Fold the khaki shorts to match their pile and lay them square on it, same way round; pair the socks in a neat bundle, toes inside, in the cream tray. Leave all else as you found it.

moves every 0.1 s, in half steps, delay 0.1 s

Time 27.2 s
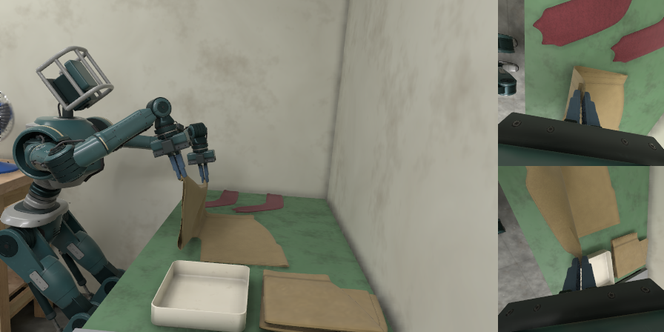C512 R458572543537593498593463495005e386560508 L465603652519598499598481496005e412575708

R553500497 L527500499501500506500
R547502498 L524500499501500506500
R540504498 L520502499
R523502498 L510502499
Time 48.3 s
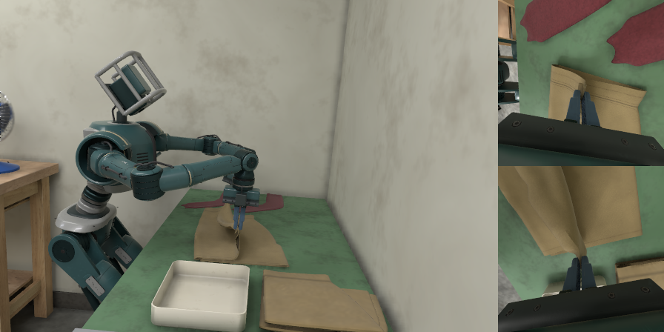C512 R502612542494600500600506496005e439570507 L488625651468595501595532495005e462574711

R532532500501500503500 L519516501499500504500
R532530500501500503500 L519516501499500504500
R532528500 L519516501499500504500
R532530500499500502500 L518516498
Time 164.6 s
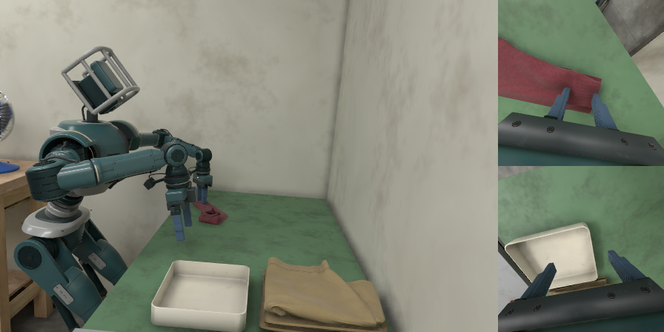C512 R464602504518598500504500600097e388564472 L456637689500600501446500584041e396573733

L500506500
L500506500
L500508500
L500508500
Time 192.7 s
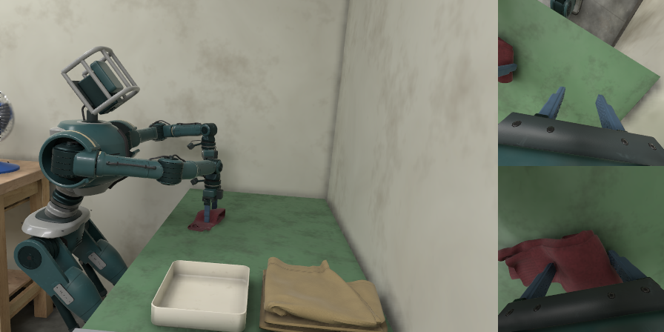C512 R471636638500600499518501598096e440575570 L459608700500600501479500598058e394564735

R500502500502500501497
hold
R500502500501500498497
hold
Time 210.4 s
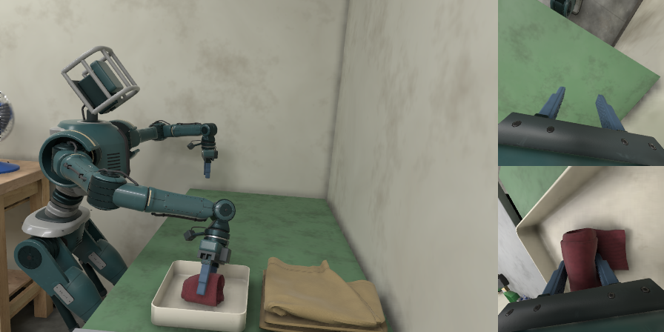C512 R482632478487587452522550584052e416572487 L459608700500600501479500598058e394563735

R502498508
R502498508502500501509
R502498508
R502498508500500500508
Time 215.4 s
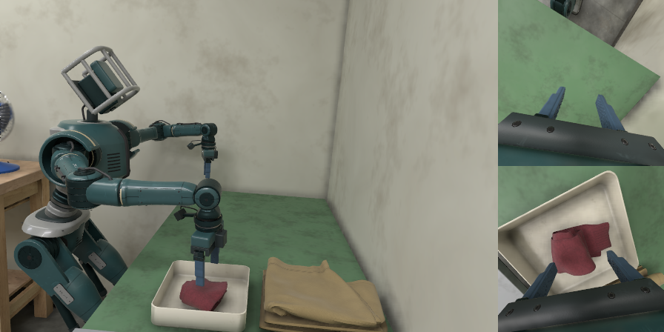C512 R483620481503599513525487596102e406570480 L459608700500600501479500598058e394564735

R498512489497502501500
R499514490497502501500
R500516493494502501500
R501518496
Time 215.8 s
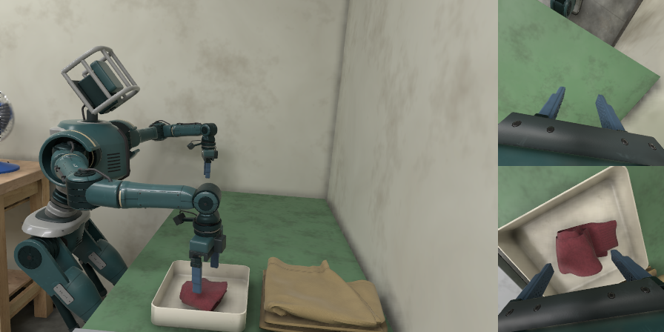C512 R482622478502599510527490596107e406570480 L459608700500600501479500598058e394563735

R499522497497502501500
R499526497497502501500
R501526498497500501500
R501522498497500501500
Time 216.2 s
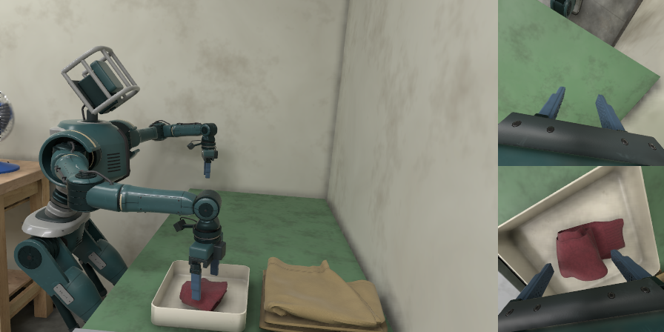C512 R482627478502600508528492596107e406572480 L459608700500600501479500598058e394563735

R498518499
R500518500497500501500
R500516500
R500514500
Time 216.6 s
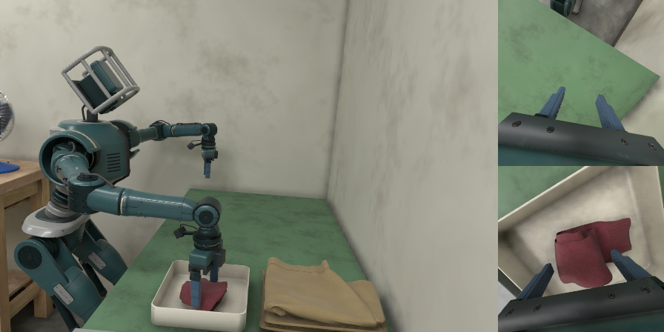C512 R482631478501600506528494596107e407573481 L459608700500600501479500598058e394563735

R500512500
R500512500499500502500
hold
hold
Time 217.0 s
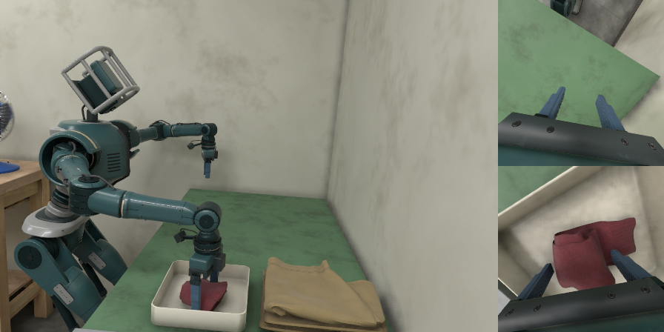C512 R483634478501600505528495596107e407574481 L459608700500600501479500598058e394563735

hold
R500500500498500499497
R500500500498502496500
R499502497497502498497
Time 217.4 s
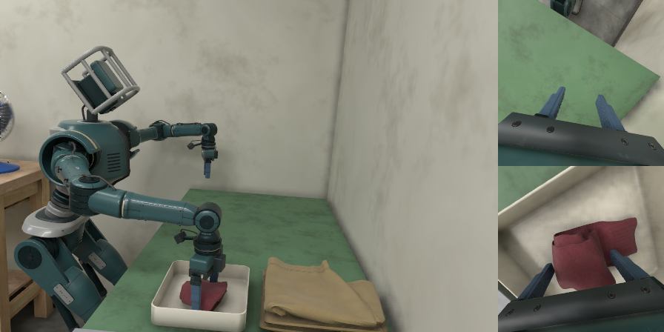C512 R483634478502600504528495596104e407574480 L459608700500600501479500598058e394564735

hold
R500500500500500500497
R500500500500500500500
R498500499499500502497e500490500
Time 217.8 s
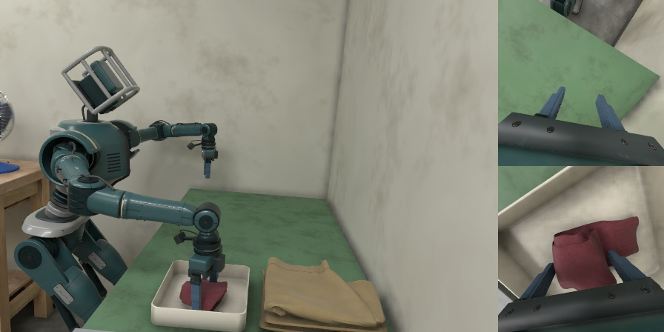C512 R483634477502600503529496596098e407574480 L459608700500600501479500598058e394564735

Re504492501
R499500497498500499497
R499500497498500499500
R499500497497500501497
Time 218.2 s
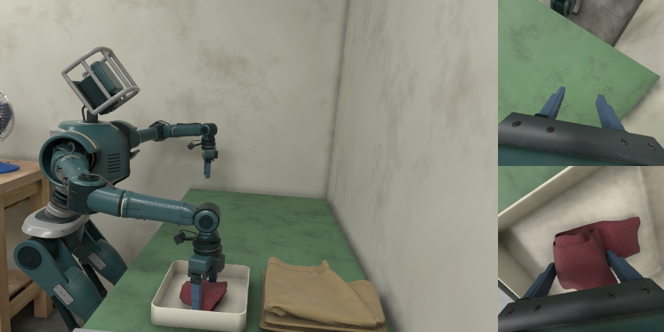C512 R482635477502600502529497596092e407573480 L459608700500600500479500598058e394564735

hold
R500500500499500502497
R499500497
R499502497498500499497
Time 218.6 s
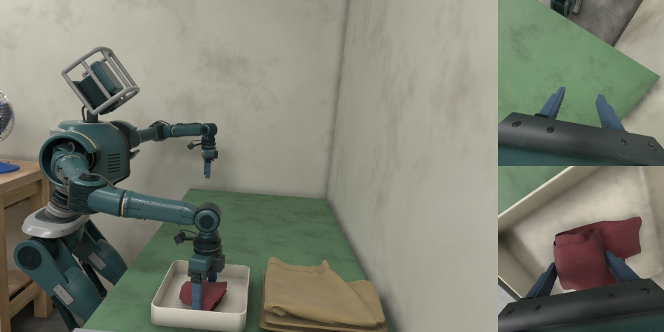C512 R482635477501600501529499596086e407573480 L459608700500600501479500598058e394564735

hold
R498500499497500501497
R499500497
R500500500500500500497
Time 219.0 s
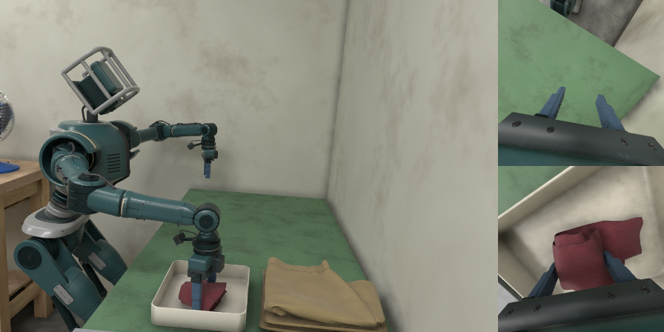C512 R482635476501600499529500596081e407573480 L459608700500600501479500598058e394564735

hold
R500500500500500500497
hold
R500500500500500500497
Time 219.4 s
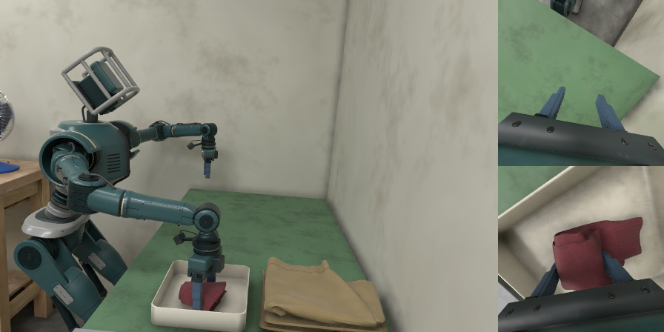C512 R482635476501600500529500596075e407573480 L459608700500600501479500598058e394564735

hold
R500500500500500500497
hold
R500500500500500500497
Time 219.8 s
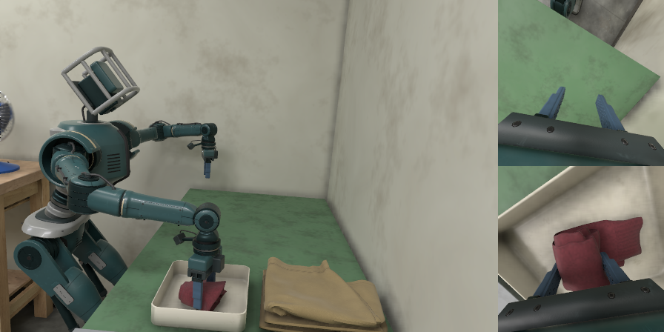C512 R482635476501600500529500596069e407573480 L459608700500600501479500598058e394564735

hold
R500500500500500500497
hold
R500500500500500500497
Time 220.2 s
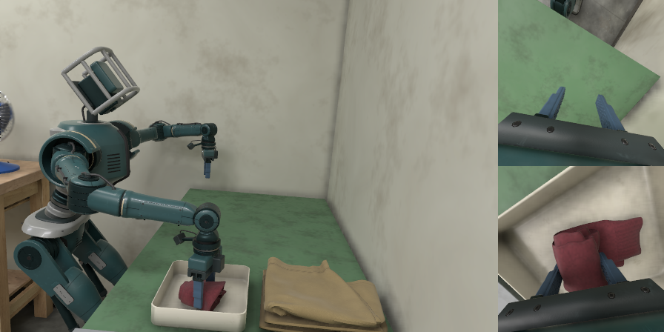C512 R482635476501600500529500596063e407573480 L459608700500600501479500598058e394564735

hold
R500500500500500500497
hold
R500500500500500500497
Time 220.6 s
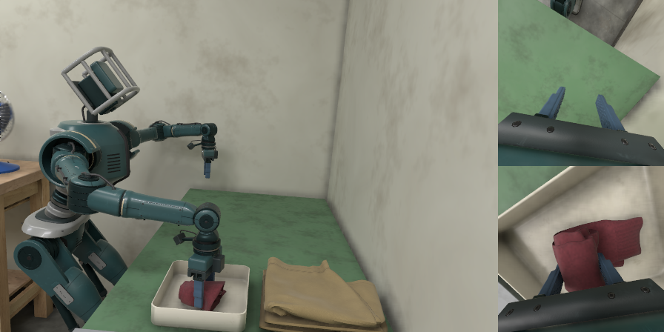C512 R482635476501600500529500596057e407573480 L459608700500600501479500598058e394564735

hold
R500500500500500500497
hold
R500502500500500500497
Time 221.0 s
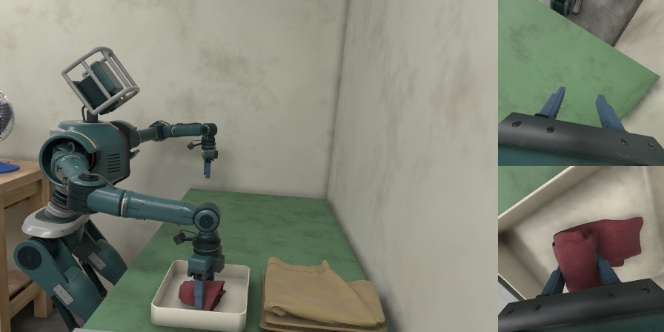C512 R482635476501600500529500596051e407573480 L459608700500600501479500598058e394564735

hold
R500500500500500500497
hold
R500500500500500500497
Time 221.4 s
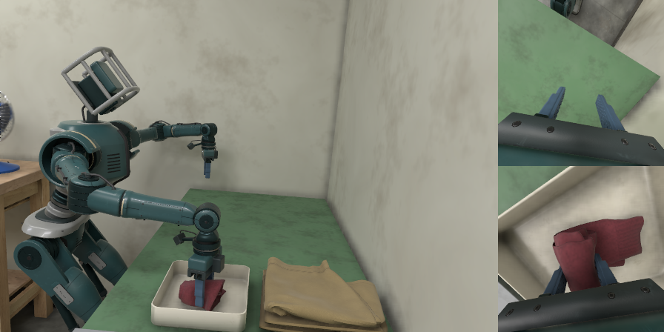C512 R482635476501600499529500596046e407573480 L459608700500600501479500598058e394564735

hold
R500500500500500500497
hold
R500500500500500500497
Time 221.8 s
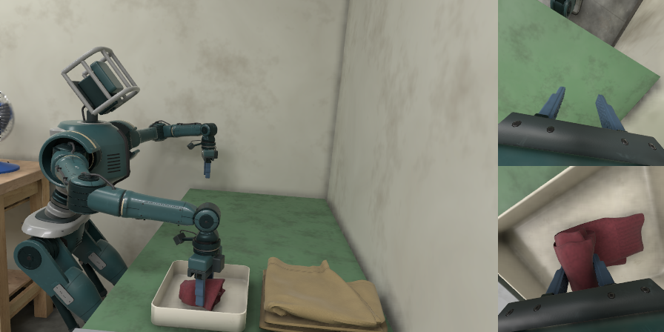C512 R482635476501600499529500596040e407573480 L459608700500600501479500598058e394564735

hold
R500502500500500500508
hold
hold
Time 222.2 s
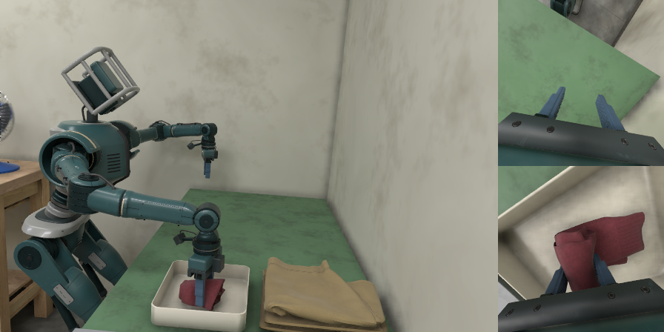C512 R482635476501600499529500596046e407573480 L459608700500600501479500598058e394564735

hold
R500500500500500500497
hold
R500500500500500500497
hold
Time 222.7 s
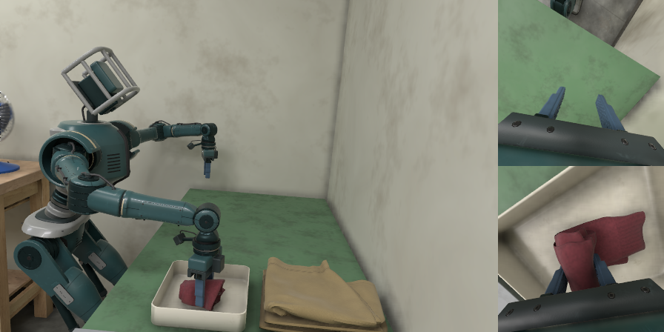C512 R482635476501600499529500596043e407573480 L459608700500600501479500598058e394564735

R500500500500500500497
hold
R500500500500500500497
hold
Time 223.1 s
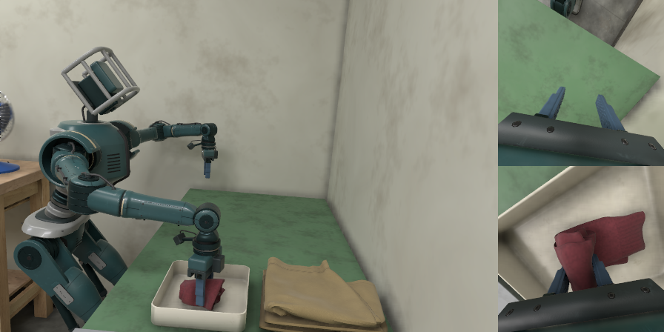C512 R482635476501600499529500596034e407573480 L459608700500600501479500598058e394564735

R500500500500500500497
hold
R500500500500500500497
hold
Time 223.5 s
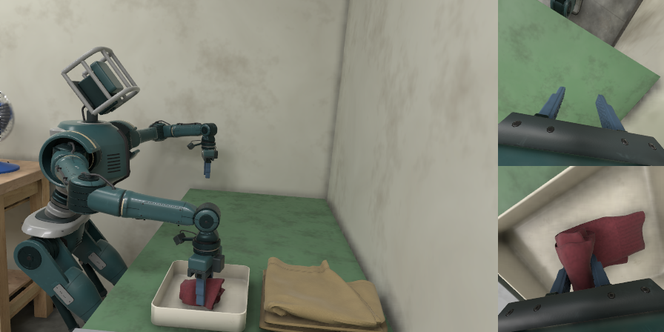C512 R482635476501600499529500596032e407573480 L459608700500600501479500598058e394564735

hold
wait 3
R499498497498498503500
R499494494492498504500
R498494492487500506500
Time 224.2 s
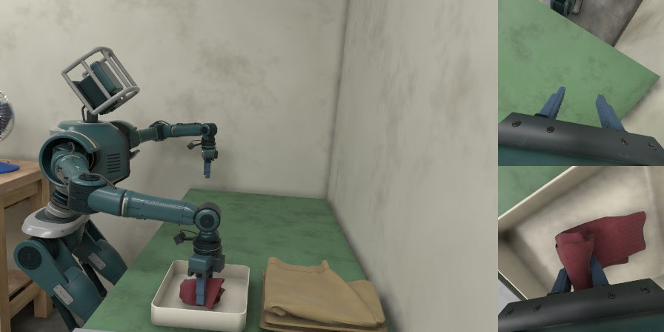C512 R482634476499600498528502596029e407573480 L459608700500600501479500598058e394564735

R497494491485500504500
R498494489484500506500
R496492488481500507500
R496492488479498506500
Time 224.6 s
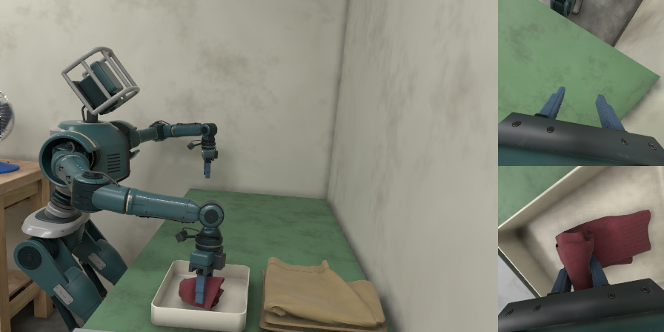C512 R481633473495599484528517595029e409572482 L459608700500600501479499598058e394564735

R496494488477498506500
R497494486476498508500
R497494486476498508500
R496494488476498508500
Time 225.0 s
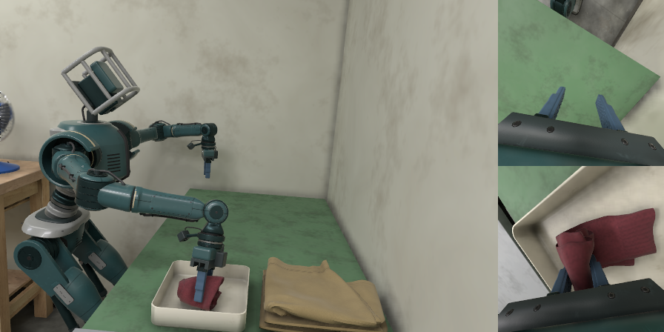C512 R480631470490594467525535590029e411571483 L459608700500600501479499598058e394564735

R496494488476498508500
R498494489474500507500
R497496491474500507500
R497498491474500507500
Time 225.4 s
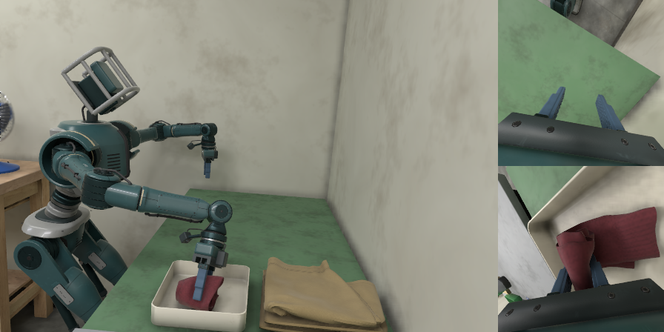C512 R480630468486586451523551583029e413571485 L459608700500600501479499598058e394564735

R498498492474500507500
R497498493477500506500
R499498497482500505500
R500498500487500506500
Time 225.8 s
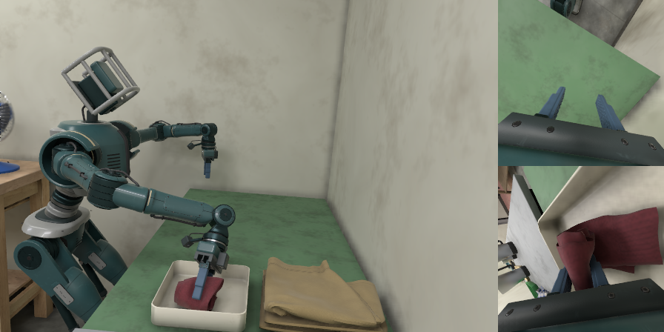C512 R479630466482574436520567572029e417571488 L459608700500600501479499598058e394564735

R502496504488500504500
R502498508
R502498511496500502500
R503500514
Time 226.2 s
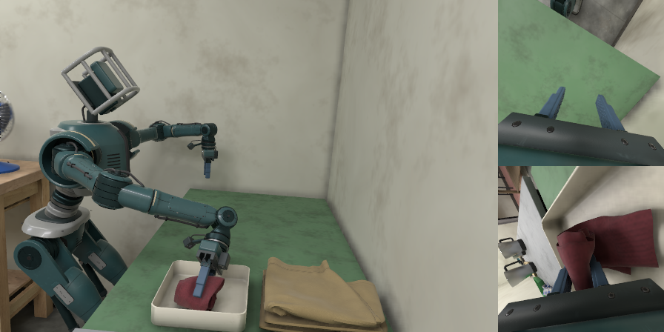C512 R480629467480570432519571568029e419572490 L459608700500600501479500598058e394564735

R504500515
R504502515
R504502515
R503504514
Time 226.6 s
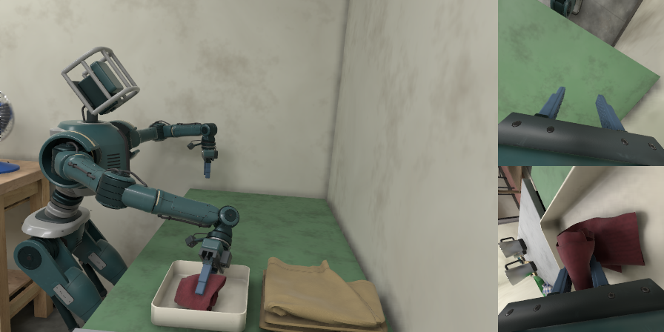C512 R481630471480570431518572567029e421572491 L459608700500600501479500598058e394564735

R504502512
R503502509
R501504506
R501506503
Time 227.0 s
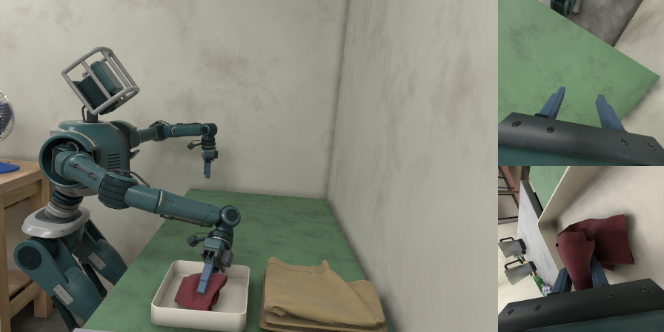C512 R481630473480570431518572567029e422572492 L459608700500600501479500598058e394564735

R501504503
hold
R500502500
hold
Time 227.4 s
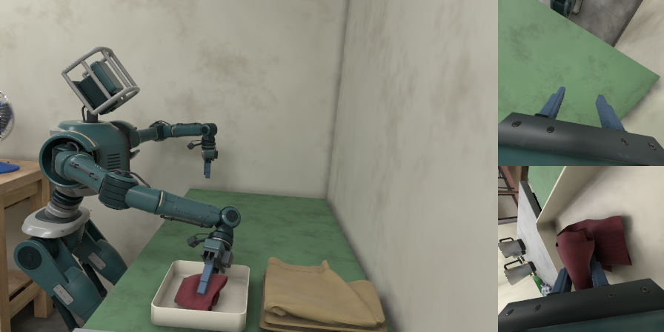C512 R481631473480570431518572567029e422573493 L459608700500600501479500598058e394564735

hold
R501498503499500497503
R499496504499498497507
R501494506
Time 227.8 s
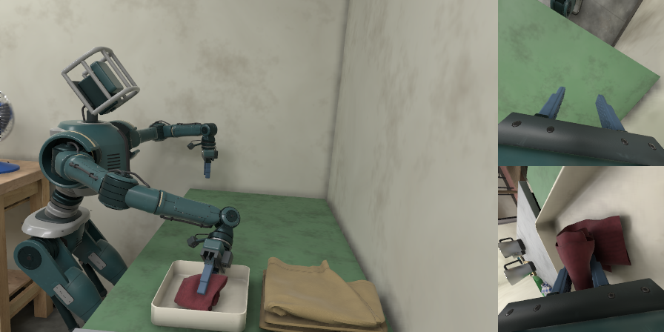C512 R481631474481570431519572567036e422573492 L459608700500600501479500598058e394564735

R501496506500500500504
R500496507
R500496507503500499504
R501496510504500498500
